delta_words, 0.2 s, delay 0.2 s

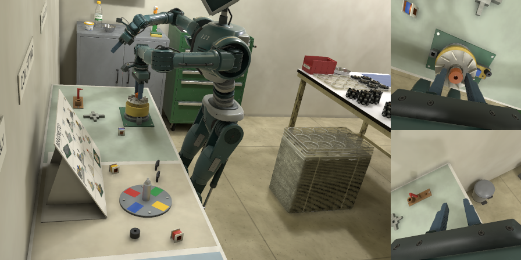R -362 564 2084, -61 79 -1, -2 0 100, 33. L -179 671 1748, 0 100 0, -41 0 91, 40. Base. Camera 1649, 6 42 90, 99 -14 0

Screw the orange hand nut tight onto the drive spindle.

R right 0 L near 1 ccw 54
